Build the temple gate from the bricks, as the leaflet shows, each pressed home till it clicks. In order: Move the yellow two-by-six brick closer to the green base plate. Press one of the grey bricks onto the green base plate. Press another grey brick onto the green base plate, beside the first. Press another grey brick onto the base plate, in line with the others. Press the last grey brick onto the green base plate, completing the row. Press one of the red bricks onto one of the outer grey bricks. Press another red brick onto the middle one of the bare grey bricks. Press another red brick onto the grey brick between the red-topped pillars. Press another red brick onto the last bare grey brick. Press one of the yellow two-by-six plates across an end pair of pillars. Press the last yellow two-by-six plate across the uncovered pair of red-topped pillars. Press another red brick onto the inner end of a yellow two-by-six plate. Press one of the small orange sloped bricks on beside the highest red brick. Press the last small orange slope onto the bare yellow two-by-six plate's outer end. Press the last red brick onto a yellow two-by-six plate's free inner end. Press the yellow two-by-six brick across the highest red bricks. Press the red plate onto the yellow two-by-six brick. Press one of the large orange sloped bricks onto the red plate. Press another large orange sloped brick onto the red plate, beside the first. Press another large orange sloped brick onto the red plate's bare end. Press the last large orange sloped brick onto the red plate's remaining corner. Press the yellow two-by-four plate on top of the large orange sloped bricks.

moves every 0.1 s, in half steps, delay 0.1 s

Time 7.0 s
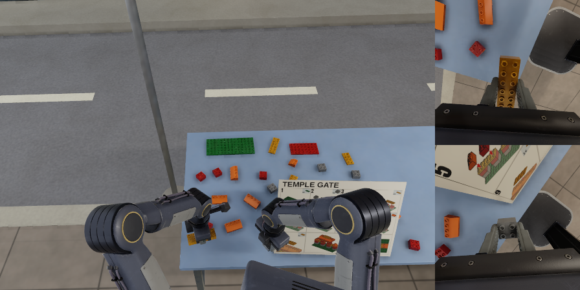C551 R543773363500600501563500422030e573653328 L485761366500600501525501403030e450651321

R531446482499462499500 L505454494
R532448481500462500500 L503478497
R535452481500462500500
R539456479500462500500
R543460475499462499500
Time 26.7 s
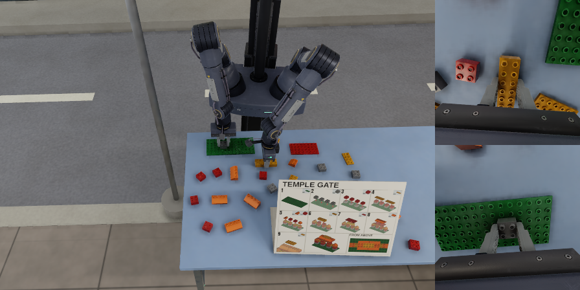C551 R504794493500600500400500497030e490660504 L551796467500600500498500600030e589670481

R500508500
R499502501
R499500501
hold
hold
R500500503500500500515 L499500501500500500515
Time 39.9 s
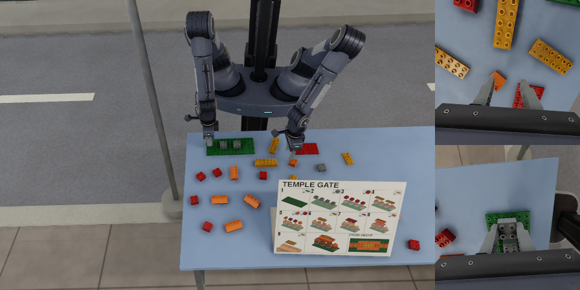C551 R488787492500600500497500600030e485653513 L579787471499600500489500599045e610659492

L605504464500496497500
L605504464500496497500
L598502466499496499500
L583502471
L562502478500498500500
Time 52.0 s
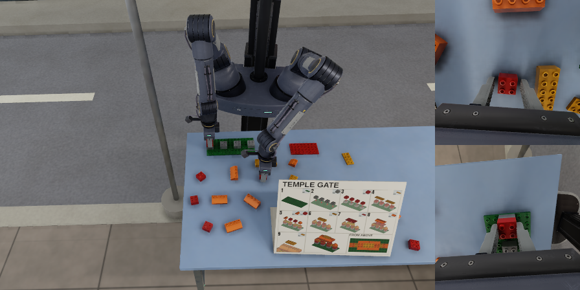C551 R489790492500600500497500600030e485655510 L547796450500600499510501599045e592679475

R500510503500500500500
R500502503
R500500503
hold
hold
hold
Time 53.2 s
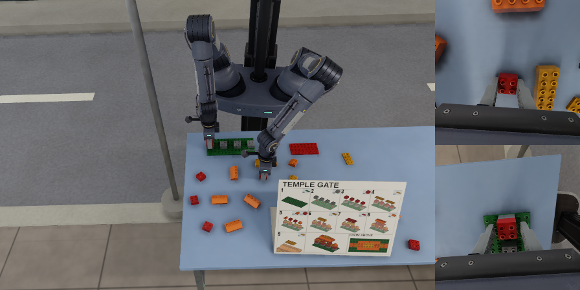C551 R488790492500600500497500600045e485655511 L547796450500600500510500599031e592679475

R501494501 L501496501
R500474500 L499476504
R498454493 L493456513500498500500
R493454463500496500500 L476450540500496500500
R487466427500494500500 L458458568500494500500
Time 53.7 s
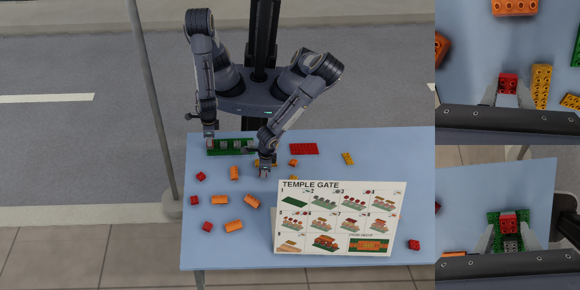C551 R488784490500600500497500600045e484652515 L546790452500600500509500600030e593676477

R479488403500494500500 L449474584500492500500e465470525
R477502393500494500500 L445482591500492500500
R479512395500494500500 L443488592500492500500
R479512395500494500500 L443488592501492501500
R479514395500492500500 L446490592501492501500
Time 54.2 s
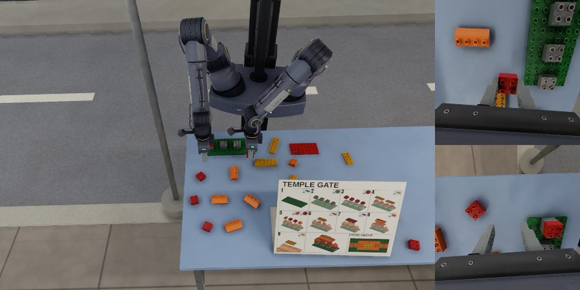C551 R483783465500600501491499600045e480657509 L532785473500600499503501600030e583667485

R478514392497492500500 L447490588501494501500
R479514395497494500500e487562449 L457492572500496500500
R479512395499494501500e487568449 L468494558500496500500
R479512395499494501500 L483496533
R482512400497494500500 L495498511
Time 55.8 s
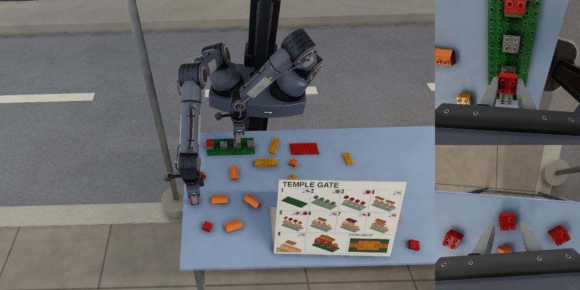C551 R473790420500600500482500598045e477689486 L520784492500600500498500600030e569663493

R501528501 L500520503
R501514501 L501514501
L501516501
L501520501
L501524501
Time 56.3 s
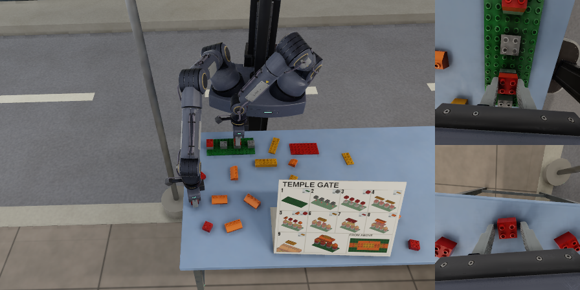C551 R474796420500600500482500598045e477693485 L520789493500600499498501600030e565666493

L501512501
L501500501
L501498501
hold
hold
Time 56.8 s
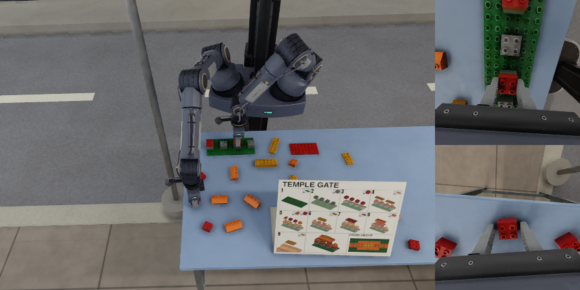C551 R473796420500600500482500598045e477693485 L520790493500600500498500600030e565667492

R501498501
R501498501500500500460 L501498501500500500515
R501498501500500500460
R501498501500500500460
hold
R501500501500500500465
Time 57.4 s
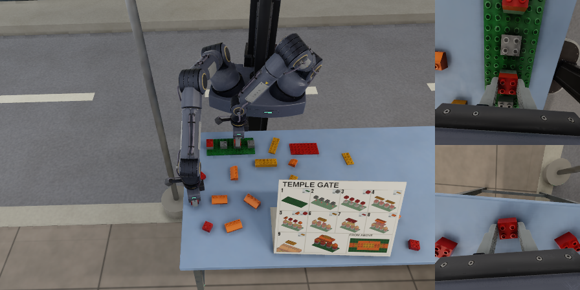C551 R473796420500600500482500598031e477693485 L520790493500600500498500600039e565666492

hold
R503494503 L501494501
R507474504500494500500 L504474501
R516450504499486501500 L511454500
R544442506499474501500 L544460492
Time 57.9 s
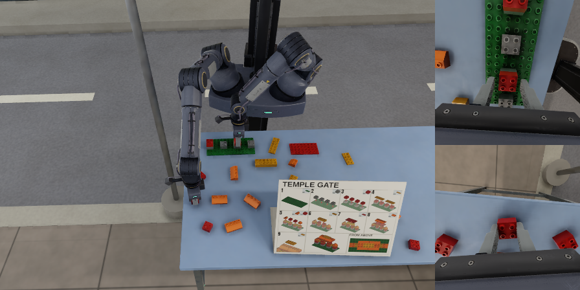C551 R474793420500600500479500598030e477692485 L521786492500600500498500600045e566665493

R571448509500466500500 L576478484
R588460512501460499500 L584496481
R594468511500458500500 L567504484
R595474513500458500500 L541506492
R592476513500460500500
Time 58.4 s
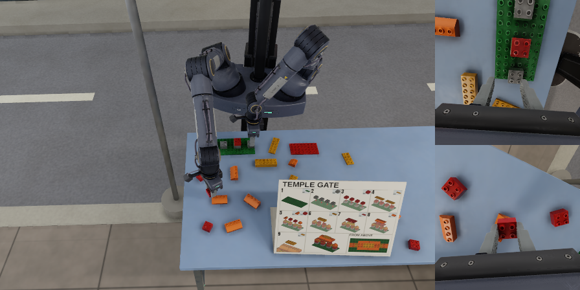C551 R494782422500600500449500586030e484682488 L537783488500600500498500600045e580659493

R591476514500460500500
R592476513500460500500
R595474513501460499500
R591476511501460499500
R582478512500464500500
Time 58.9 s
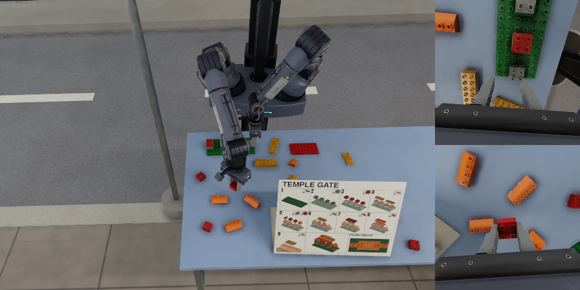C551 R518776425500600500421500562030e494678489 L537783488500600500498500600045e581659493

R565484509500472500500
R540488507499484499500
R513496504499494499500
hold
hold
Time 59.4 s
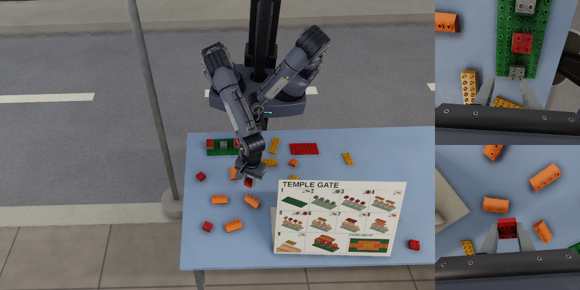C551 R529773426500600500412501547030e500677490 L537783488500600500498500600045e581659493

B500501499
B500507493
B499519482
B498534469
B497546459
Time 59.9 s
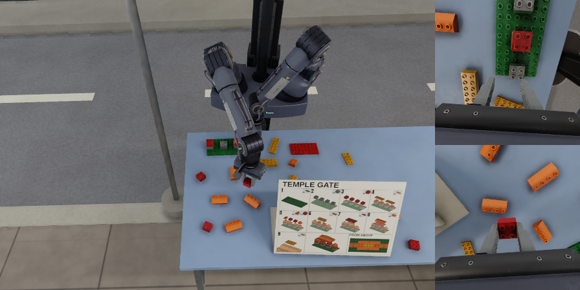C551 R528774427501600500414501550030e501678490 L539783488500600500501500600045e582659492

L504498501 B497556449
B498561444
R500498500 B498564441
B498563442
B498559445
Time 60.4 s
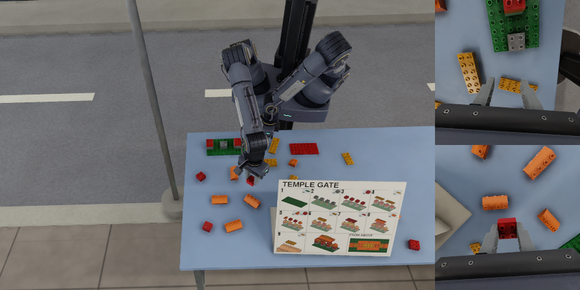C551 R532773429500600500425501566030e516678496 L554783487500600500520500598045e596659483

B498553450
B498542461
B498530473
R497498503500500500500 B499516486
hold
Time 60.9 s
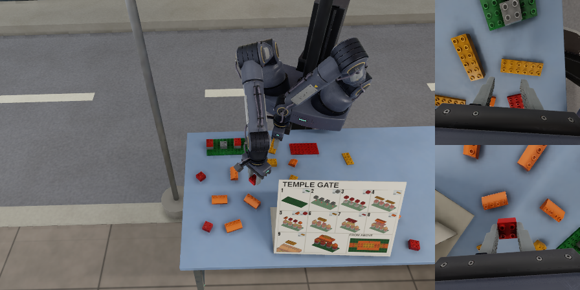C551 R534773429500600500435500576030e529678499 L565783484500600500534500594045e606659473

hold
hold
hold
hold
hold
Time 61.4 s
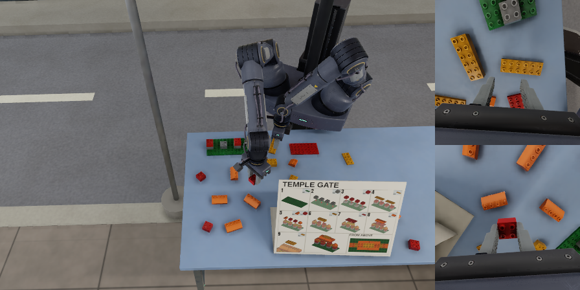C551 R534773430500600500435500576030e530678499 L564783484500600500534500594045e606659473

hold
R489502526500490500500 L525498491
R476506552500480500500 L552498477
R464510579500470500500 L578498464500498500500
R459512590500464500500 L594498456
R455512598500460500500 L602498453500498500500
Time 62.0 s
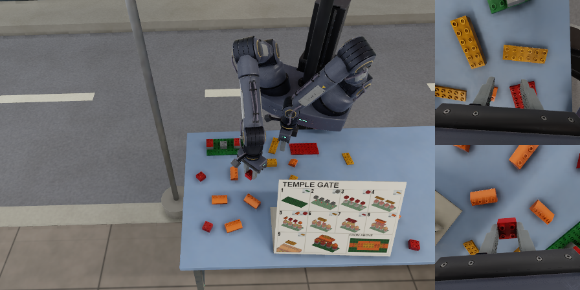C551 R530775438500600500426500567030e525673504 L573783480500600500534500594045e613657471

R453512602500460500500 L607498450500498500500
R453512602501460499500 L607498450
R455514600503460500500 L606498449499498499500
R452514600501458501500 L606498449499496499500
R453512599500460500500 L605496450
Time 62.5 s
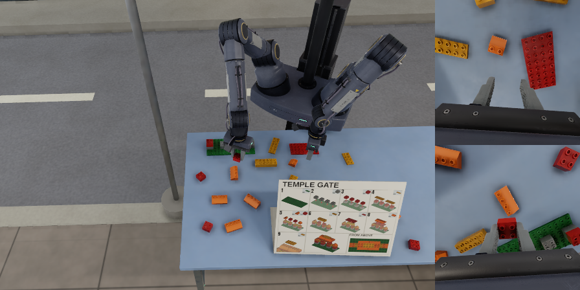C551 R518778464501600500407501537030e514664519 L600783467500600500532500595045e635654468

R455512598500462500500 L603496452500498500500
R457512595500462500500 L603496452
R463512583501466501500 L606498452499498499500
R469508565501474501500 L607498450499498499500
R481504537501486501500 L606498449
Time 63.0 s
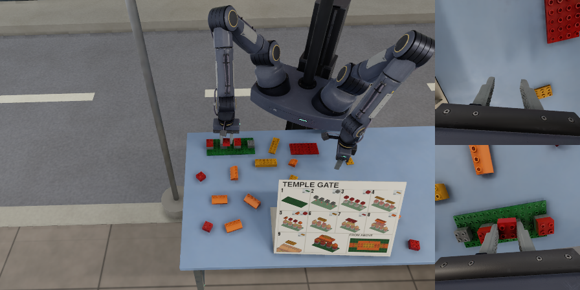C551 R507782488500600499400501503030e505660535 L627782454499600500530500595045e656653471

L603496449500498500500
R500500503500500500500 L605496447
L605498447499498499500
R501498501 L600498443499498499500
L596498439
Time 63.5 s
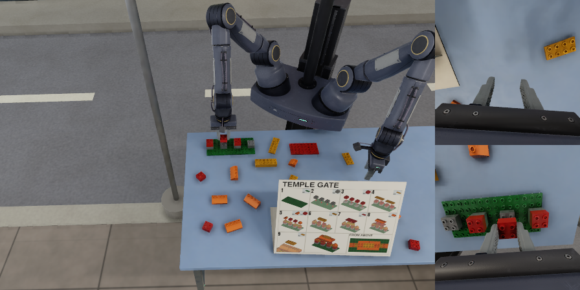C551 R504783492500600500400500497030e504660537 L654782440499600500528501596045e671655475

L590500431500498500500
L584502423
L567504412
L551506402499498499500
L534508391
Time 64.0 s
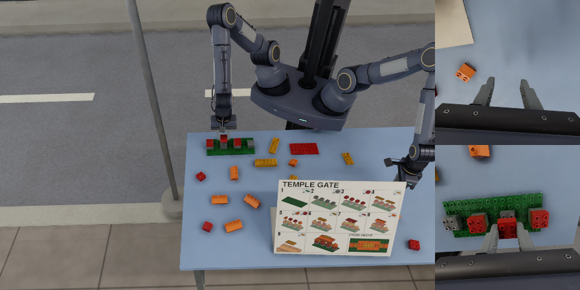C551 R505782492500600500400500497030e504660537 L676782421499600500527500596045e679663471

L521510390499498499500
L508512387499498499500
L501512388499498499500
L495512388
L493512391499498499500
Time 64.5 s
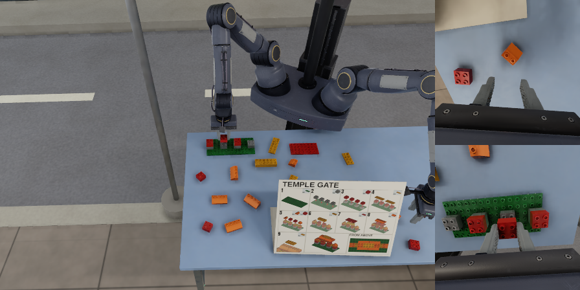C551 R505782492500600500400500497030e504660537 L681786392500600500525500597045e680681456

L490510411
L491508434497498500500
L495502462
R500500503
L500496500
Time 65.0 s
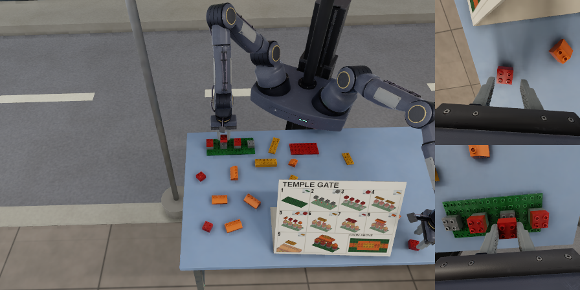C551 R505782492500600500400500497030e504659537 L679789371499600500524500597045e673700444

hold
hold
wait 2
R497500503
hold
hold
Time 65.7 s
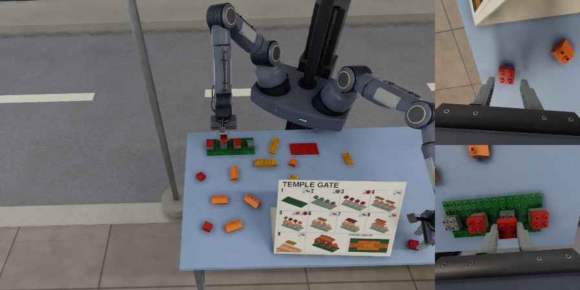C551 R504783492500600500400500497030e504660537 L680789371500600499524501597045e673700444

hold
R499516501 L496516502
R497532503 L493532499500502500500
R497532503 L494538500
R500520503 L497528500
R500516503 L500516503
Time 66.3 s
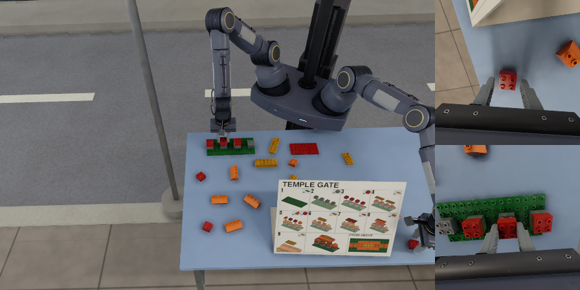C551 R504788492500600500400500497030e502662534 L679794370500600500525500597045e672703443

R500518503
R497518503
R497516503
R497508503
R499500504
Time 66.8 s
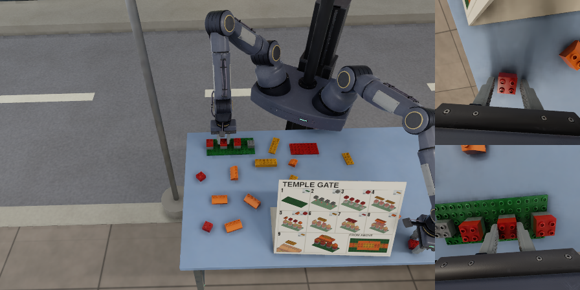C551 R504790492500600500400500497030e502664532 L679796371500600499524501597045e672705442

hold
hold
R500498503
hold
R500498503500500500515 L500496503500500500460
L500496503500500500460
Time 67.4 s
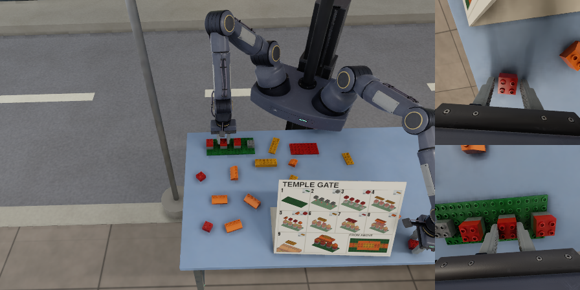C551 R504790492500600500400500497030e502663533 L679796370500600500524501597045e672705442

R499500501 L500498503500500500460
hold
hold
L499498501500500500469
R500494503 L499494504
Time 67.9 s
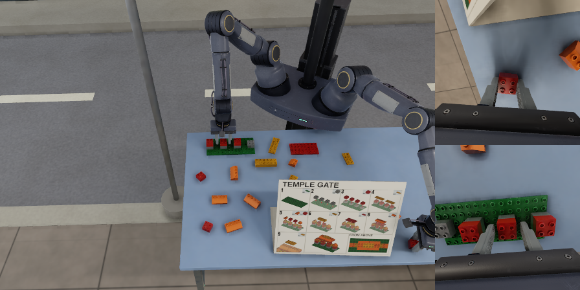C551 R504790492500600500400500497045e502664532 L679796371500600500524500597031e672705442

R500474503 L500474508500496500500
R507454501500502500500e505478532 L505454521499490499500
R538450503500508500500 L516460553499478499500
R572460505500516500500 L524484588500466500500
R599480503500520500500 L527506608501460501500
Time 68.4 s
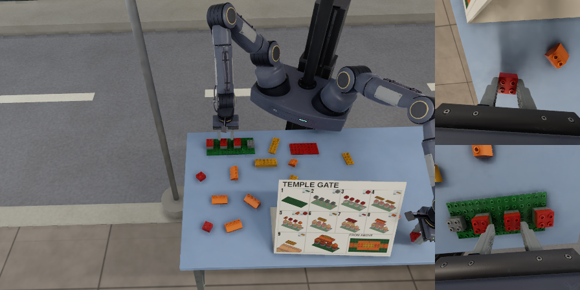C551 R509782492500600500400500501045e504659537 L681790378500600499514501599030e675696446

R603498501500520500500 L520516610501460501500
R606510501501518499500 L508518612501460501500
R606512501500520497500 L490516609500462500500
R606516504499520499500 L472510606501462499500
R605520505500520500500 L453506602503462500500
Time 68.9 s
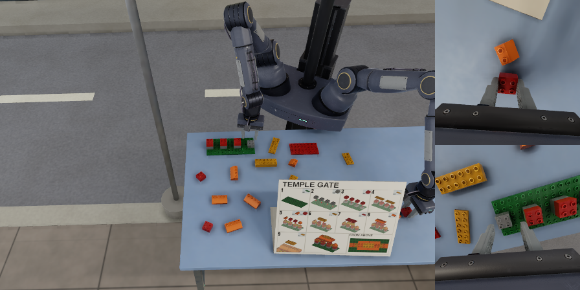C551 R536782492500600500402500519045e519655528 L683794405500600499478501598030e679678457

R605524503500520500500 L438502595501460501500
R599524503499518499500 L426500587501460501500
R582520503499516499500 L415496576500460500500
R561514502500512500500 L406494565500460500500
R534508502 L398492555500458500500
